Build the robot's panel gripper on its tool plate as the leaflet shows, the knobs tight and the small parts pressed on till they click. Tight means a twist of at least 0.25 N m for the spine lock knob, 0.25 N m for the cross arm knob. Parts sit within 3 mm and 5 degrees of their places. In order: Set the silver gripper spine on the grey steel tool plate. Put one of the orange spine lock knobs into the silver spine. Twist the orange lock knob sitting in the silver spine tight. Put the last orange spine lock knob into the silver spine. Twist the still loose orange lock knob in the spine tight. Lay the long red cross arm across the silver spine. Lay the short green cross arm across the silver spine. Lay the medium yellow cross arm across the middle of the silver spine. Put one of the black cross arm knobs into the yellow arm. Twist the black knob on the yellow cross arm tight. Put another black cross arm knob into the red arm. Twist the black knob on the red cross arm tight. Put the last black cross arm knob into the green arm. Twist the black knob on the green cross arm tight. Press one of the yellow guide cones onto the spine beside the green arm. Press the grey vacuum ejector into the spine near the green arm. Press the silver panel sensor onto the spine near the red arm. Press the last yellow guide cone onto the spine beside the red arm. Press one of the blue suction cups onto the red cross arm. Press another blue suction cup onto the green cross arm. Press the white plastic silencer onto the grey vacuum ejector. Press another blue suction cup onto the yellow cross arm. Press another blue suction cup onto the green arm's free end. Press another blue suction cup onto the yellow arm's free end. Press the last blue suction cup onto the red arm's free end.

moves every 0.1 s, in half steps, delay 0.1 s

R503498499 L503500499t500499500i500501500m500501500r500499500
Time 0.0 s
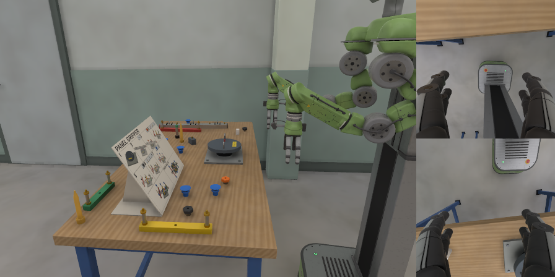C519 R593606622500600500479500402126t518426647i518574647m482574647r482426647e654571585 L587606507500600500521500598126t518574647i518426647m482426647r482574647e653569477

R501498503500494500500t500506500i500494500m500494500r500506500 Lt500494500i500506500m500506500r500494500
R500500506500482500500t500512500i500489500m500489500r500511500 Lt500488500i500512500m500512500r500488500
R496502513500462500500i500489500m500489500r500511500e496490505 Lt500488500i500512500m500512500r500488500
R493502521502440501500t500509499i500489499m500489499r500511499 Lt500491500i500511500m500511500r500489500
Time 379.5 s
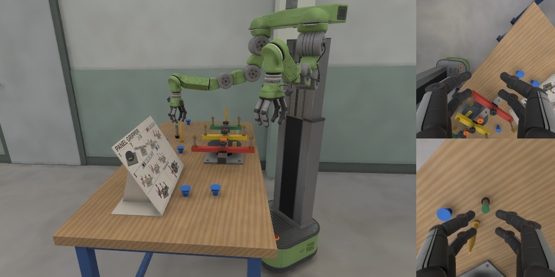C519 R451609662500600500567500574036t518474646i518526646m482526647r482474647e528548670 L560567495500600500415500447051t518533647i518467647m482466646r482534647e603529554

R504554499
R504558501
R502554501
R502540501
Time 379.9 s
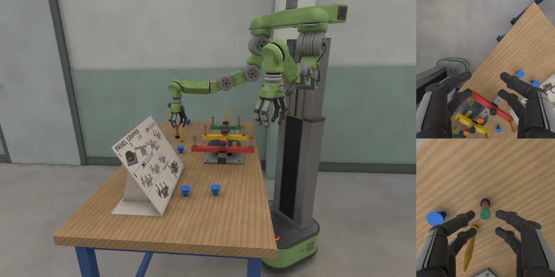C519 R451620662501600500567499574036t518474646i518526646m482526647r482474647e528551670 L560567495500600500415500447051t518533647i518467647m482466646r482534647e603529554

R502524501
R504510501
hold
hold
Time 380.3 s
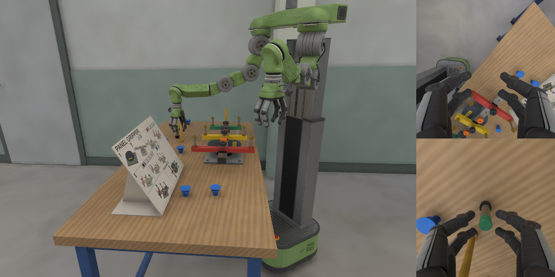C519 R451626662500600500567500574036t518474646i518526646m482526647r482474647e527553670 L560567495500600500415500447051t518533647i518467647m482466646r482534647e603529554

hold
Rt500505500i500495500m500494500r500506500
Rt500511500i500489500m500489500r500511500
Rt500512500i500488500m500488500r500512500
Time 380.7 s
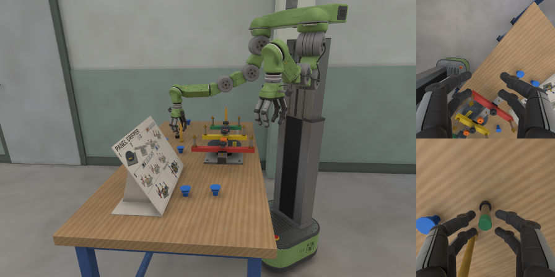C519 R451626662500600500567500574028t518479647i518522647m482522647r482478647e528553670 L560567495500600500415500447051t518533647i518467647m482466646r482534647e603529554

Rt500503499i500496499m500495499r500505499
Rt500511495i500483493m500482493r500518493
Rt500519491i500473486m500473486r500527486
Rt500523489i500468483m500469483r500531483
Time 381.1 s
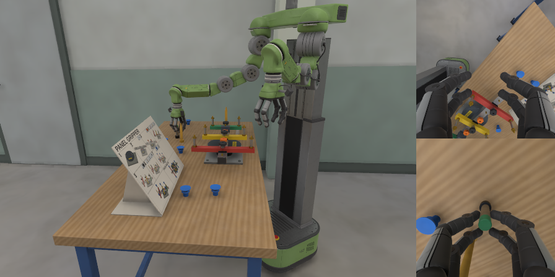C519 R451626662500600500567500574013t518485645i518514645m482509644r482491644e528553670 L560567495500600500415500447051t518533647i518467647m482466646r482534647e603529554

Rt500524488i500467481m500475485r500525485
Rt500523489i500468482m500477486r500523486
Rt500522489i500469483m500478487r500522487
Rt500521490i500470484m500479488r500521488
R502490501t500520490i500471485m500480489r500520489
R502476501t500519491i500472486m500481490r500519490
R504452499500498500500
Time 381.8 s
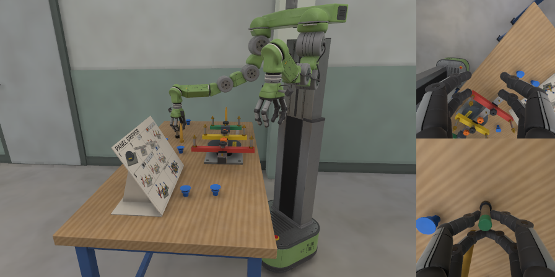C519 R451625662500600500567500574011t518487645i518514645m482505642r482495642e528553670 L560567495500600500415500447051t518533647i518467647m482466646r482534647e603529554

R512424495500494500500t500518492i500473487m500482490r500518490
R530404484500484500500i500474487
R556398469500472500500t500517492i500474488m500483491r500517491
R576404452501462498500i500475488m500484491r500516491
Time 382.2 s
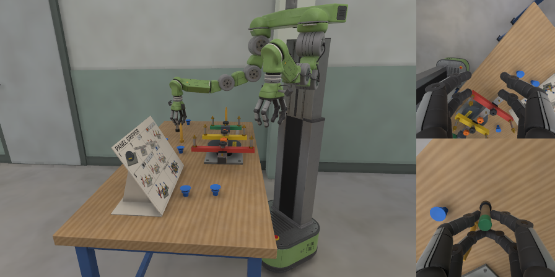C519 R453612661499600500563500577012t518486646i518514645m482505643r482495643e531550669 L560567495500600500415500447051t518533647i518467647m482466646r482534647e603529554

R590416440501454498500t500516493i500476489m500485492r500515492
R594434427499450497500i500477489
R593446416499450496500m500486493r500514493
R590456407501452496500t500515493i500478490
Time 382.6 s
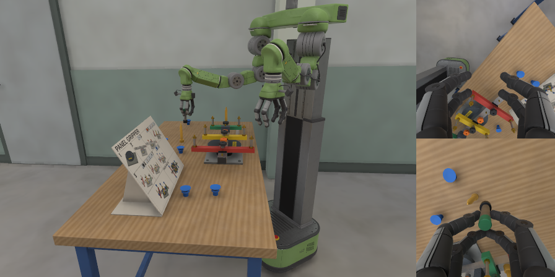C519 R472594647498600499533501594012t518486646i518514645m482505643r482495643e548546666 L560567495500600500415500447051t518533647i518467647m482466646r482534647e603528554

R586464399501454496500m500487493r500513493
R585470397501456498500i500479490e533492475
R585470397499456497500r500513494e527496473
R585470395499454497500m500487494e520498471
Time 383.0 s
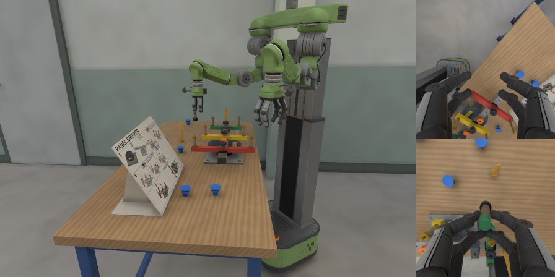C519 R487587629499600500506500600012t518486646i518514645m482505643r482495643e555544662 L560567495500600500415500447051t518533647i518467647m482466646r482534647e603529554

R582470392499454497500e513490464
R575476387499456497500
R567484380499460497500
R560492376499462497500t500514494i500480491m500488494r500512494
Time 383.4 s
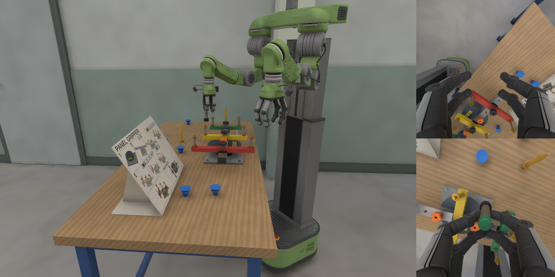C519 R503582607500600500475500597012t518486646i518514645m482505643r482495643e558543656 L560567495500600500415500447051t518533647i518467647m482466646r482534647e603529554

R555498372498466499500
R550504373498468499500
R548512375498470499500m500489494r500511494
R542522385496474501500t500513494i500481492
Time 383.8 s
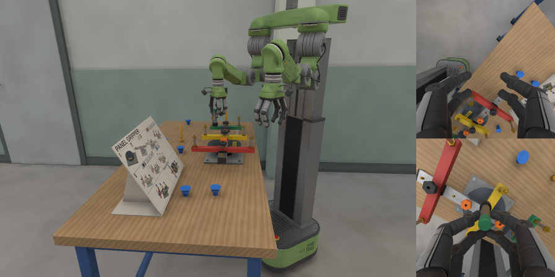C519 R514581581500600501452499588012t518486646i518514645m482505643r482494643e557540641 L560567495500600500415500447051t518533647i518467647m482466646r482534647e603529554

R534534404496478501500
R523544432496484501500
R514550462
R507546485496496501500
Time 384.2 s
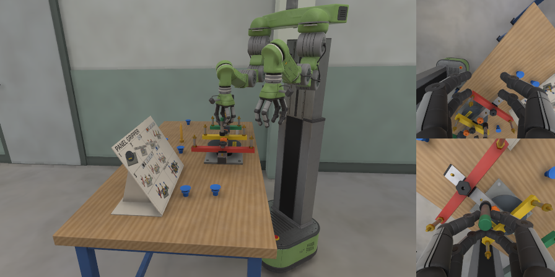C519 R521590559500600501438499578012t518486646i518514646m482505643r482494643e556542627 L560567494500600500415500447051t518533647i518467647m482466646r482534647e603529554

R503534499
R501518503
hold
R501500503
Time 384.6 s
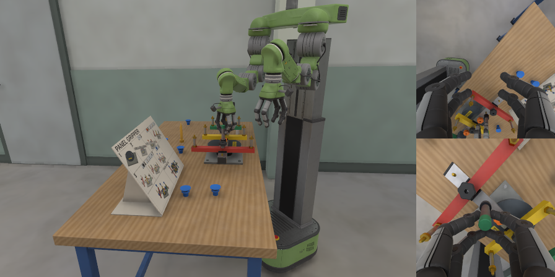C519 R522596558500600500437500578012t518486646i518514646m482505643r482494643e556545627 L560567495500600500415500447051t518533647i518467647m482466646r482534647e603529554

hold
hold
hold
hold
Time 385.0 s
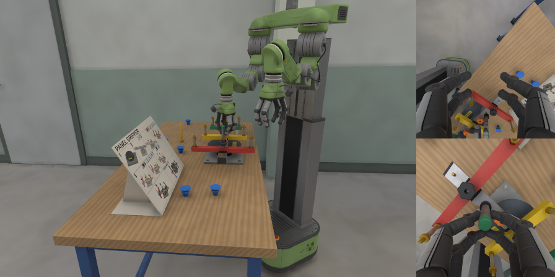C519 R522596558500600500437500578012t518486646i518514646m482505643r482494643e556545627 L560567494500600500415500447051t518533647i518467647m482466646r482534647e603529554

R498496506
hold
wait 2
R501500504
R502504507
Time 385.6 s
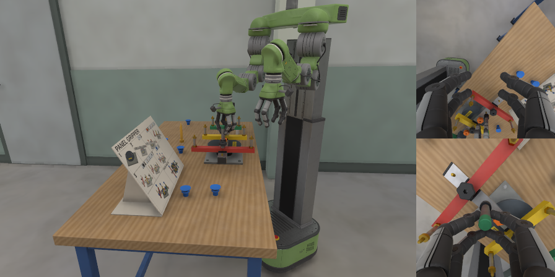C519 R522596559500600500437500578012t518486646i518514646m482505643r482494643e556545627 L560567495500600500415500447051t518533647i518467647m482466646r482534647e603529554

R502508507
R500510506502500501500
R501510504
R501510503
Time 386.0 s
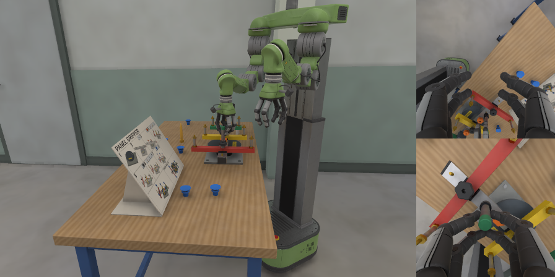C519 R522598559500600500437500578012t518486646i518514646m482505643r482494643e556546628 L560567495500600500415500447051t518533647i518467647m482466646r482534647e603529554

R501510503
R501510503
R501510504
R501510504
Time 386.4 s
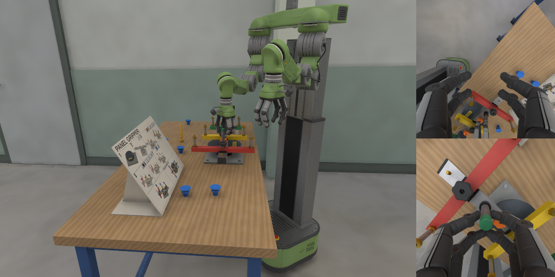C519 R522600559500600501437499578012t518486646i518514646m482505643r482494643e556547627 L560567494500600500415500447051t518533647i518467647m482466646r482534647e603529554

R501510504
R501512504t500514494i500480491m500488494r500512494
R501512504
R501510504500500500500
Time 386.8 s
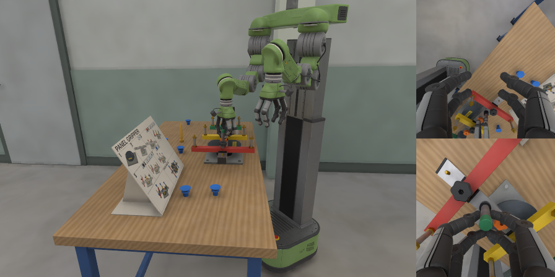C519 R522602559500600500437500578012t518486646i518514645m482505643r482494643e556548628 L560567495500600500415500447051t518533647i518467647m482466646r482534647e603529554

hold
hold
hold
R501504504t500507497i500489496m500493497r500507497
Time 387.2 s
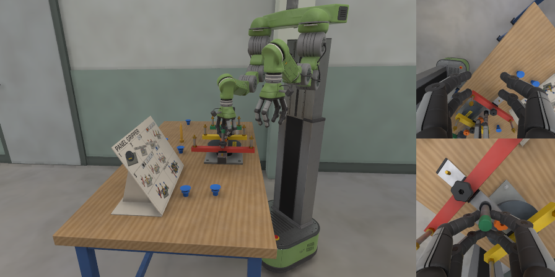C519 R522602559499600499437500578012t518486645i518514645m482505643r482494643e556548628 L560567495500600500415500447051t518533647i518467647m482466646r482534647e603529554

R501500504t501500500i500499500m500499500r500501500
R501498504t500499500i500501500m500501500r500499500
R501496503t500499500i500501500m500502500r500498500
R501486503t500498500i500502500m500502500r500498500
R503468505t500498500i500502500m500502500r500498500
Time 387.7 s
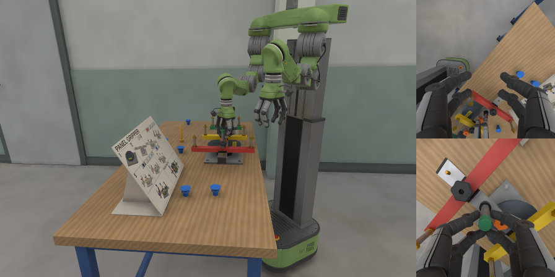C519 R522601559500600500437500578016t518484646i518516646m482507644r482493644e556548628 L560567494500600500415500447051t518533647i518467647m482466646r482534647e603529554

R503442505t500492500i500508500m500512501r500489501
R500426506t500497500i500503500m500509502r500491502
R493424515500504500500t500493500i500507500m500513502r500486502
R483434528500508500500t500497501i500504501m500509502
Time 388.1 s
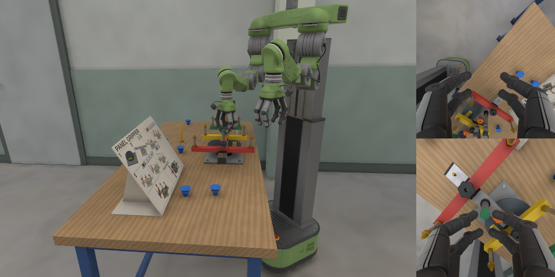C519 R522591559500600500437500578027t518478646i518521646m482515645r482485644e556543627 L560567495500600500415500447051t518533647i518467647m482466646r482534647e603529554

R462450555501514498500m500507501r500493501
R443464581503522499500
R429480599503528499500r500498501
R425492606502530501500
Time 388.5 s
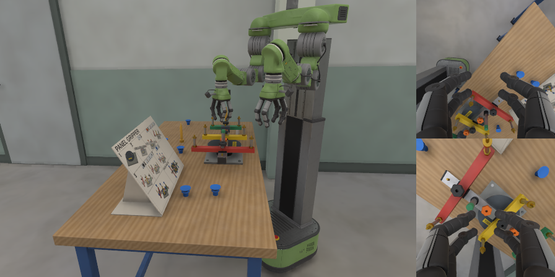C519 R515581569500600500445500583033t518475647i518525647m482524646r482476646e554539633 L560567494500600500415500447051t518533647i518467647m482466646r482534647e603529554

R424502610502530501500
R424506610502532501500m500501500
R424508610502534501500
R426510611500536500500
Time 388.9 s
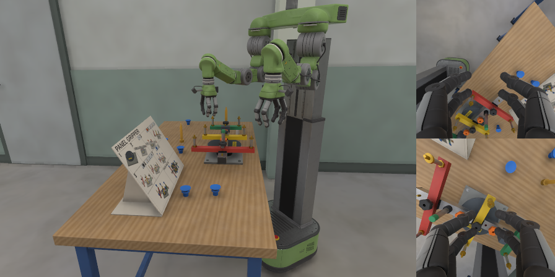C519 R499580590500600500464500593034t518475647i518525647m482524646r482475647e550540644 L560567495500600500415500447051t518533647i518467647m482466646r482534647e603529554

R426516611500536500500
R426522609502534501500
R427526607502532501500
R427530605502530501500
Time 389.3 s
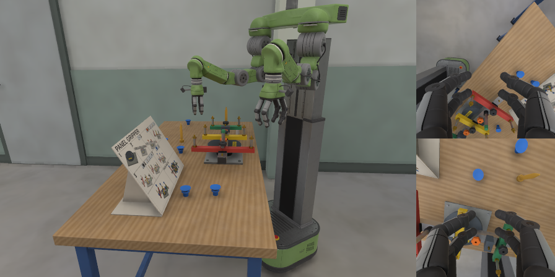C519 R482584615500600500491500600034t518475647i518525647m482525646r482475647e544543655 L560567495500600500415500447051t518533647i518467647m482466646r482534647e603529554

R425536604502530501500
R428540601502530501500
R439544588501526503500
R451548570501522503500
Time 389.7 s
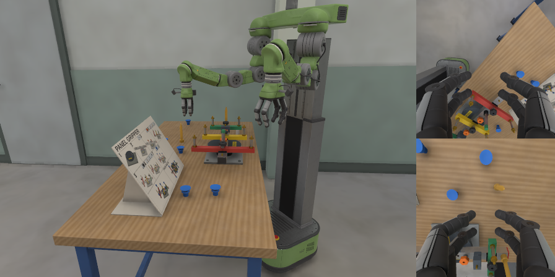C519 R468591633501600500510500600034t518475647i518525647m482525646r482475647e538545659 L560567495500600500415500447051t518533647i518467647m482466646r482534647e603529554

R469544545499514502500
R487532523
R498518508501502503500
hold
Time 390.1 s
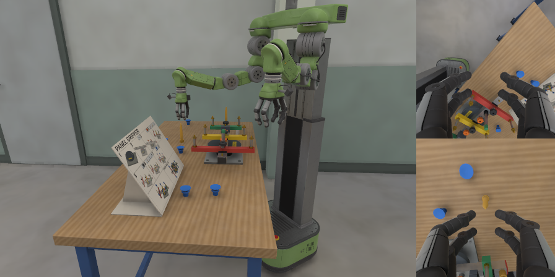C519 R461599644501600500521500598034t518475647i518525647m482525646r482475647e534549663 L560567495500600500415500447051t518533647i518467647m482466646r482534647e603529554

hold
hold
hold
hold
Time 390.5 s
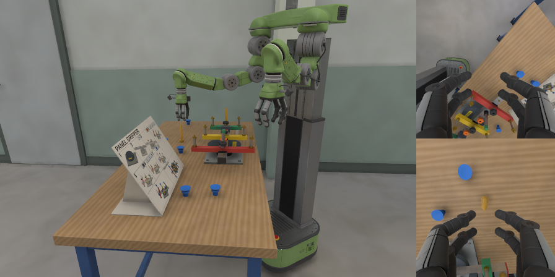C519 R461600644500600501521499598034t518475647i518525647m482525646r482475647e535549663 L560567495500600500415500447051t518533647i518467647m482466646r482534647e603529554

hold
R503500499
hold
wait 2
R504512499497500501500
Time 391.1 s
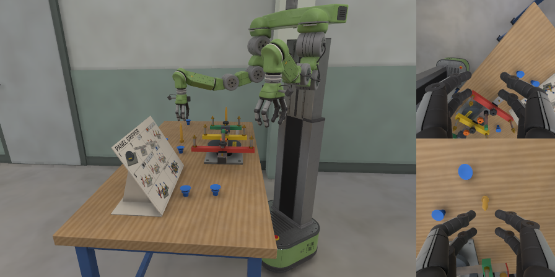C519 R461600643500600501521499598034t518475647i518525647m482525646r482475647e535549663 L560567495500600500415500447051t518533647i518467647m482466646r482534647e603529554

R507528498
R506552500
R504566501
R502576501
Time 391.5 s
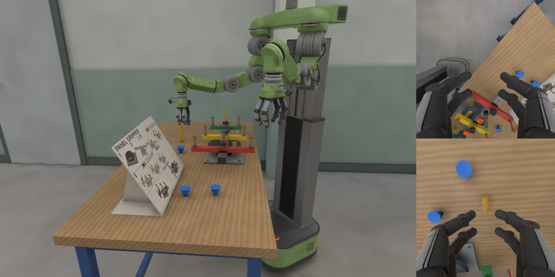C519 R462610643500600500521500598034t518475647i518525647m482525646r482475647e536554663 L560567495500600500415500447051t518533647i518467647m482466646r482534647e603529554

R502574501
R502556501
R501534503
R501514503
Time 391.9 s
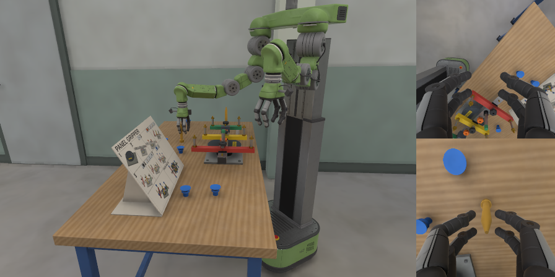C519 R462621643500600500521500598034t518475647i518525647m482525646r482475647e536557663 L560567495500600500415500447051t518533647i518467647m482466646r482534647e603529554

hold
hold
hold
R501500503500498500500t500503500i500497500m500498501r500503500
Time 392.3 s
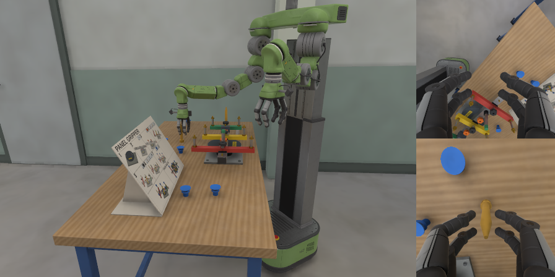C519 R462623643500600500521500598034t518475647i518525647m482525646r482475647e536558663 L560567495500600500415500447051t518533647i518467647m482466646r482534647e603529554

R501500504t500505498i500494498m500495499r500506498
R501500504t500514496i500481494m500482495r500518494
Rt500504500i500496500m500496500r500504500
Rt500504501i500498501m500495501r500505501
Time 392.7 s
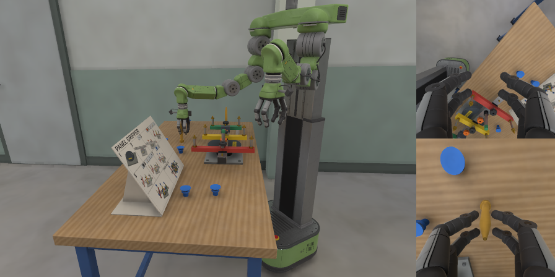C519 R461623643500600500520500598015t518484645i518515644m482516644r482485644e536558663 L560567495500600500415500447051t518533647i518467647m482466646r482534647e603529554

Rt500495502i500506503r500498503
Ri500504501m500497501r500502501
Rt500502500i500498500m500498500r500501500
Rt500515495i500481493m500483493r500517493
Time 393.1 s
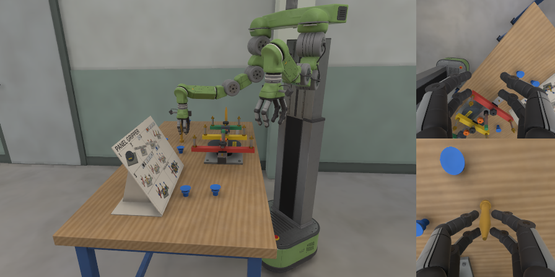C519 R461623643500600500520500598022t518480647i518519647m482515647r482485646e536558663 L560567495500600500415500447051t518533647i518467647m482466646r482534647e603529554

Rt500502500i500498500m500498500r500501500
Rt500499501i500501501
Rt500509497i500487495m500492497r500508497
Rt500519491i500473487m500477487r500523488
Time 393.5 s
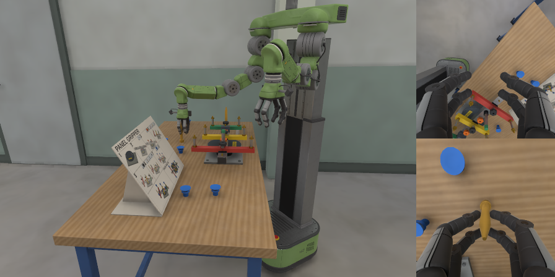C519 R461623643500600500520500598013t518485646i518514646m482509645r482490645e536558663 L560567495500600500415500447051t518533647i518467647m482466646r482534647e603529554

Rt500522489i500470484m500473484r500527484
Rt500519491i500474487m500480489r500520489
Rt500516493i500477489m500483491r500517492
Rt500515494i500479490m500484492r500515493
Rt500514494i500480491m500486493r500514493
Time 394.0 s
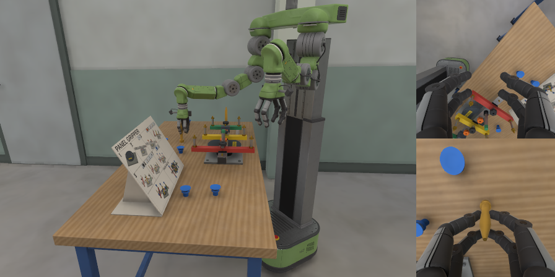C519 R461623643500600500520500598010t518487646i518513646m482505644r482495644e536558663 L560567495500600500415500447051t518533647i518467647m482466646r482534647e603529554

R502496501t500513495i500482492m500487494r500512494
R502484501501500503500t500512495i500484493m500489495r500510495
R502466501t500511496i500485494m500490496r500509496
R510442495t500510496i500486495m500491496r500508497
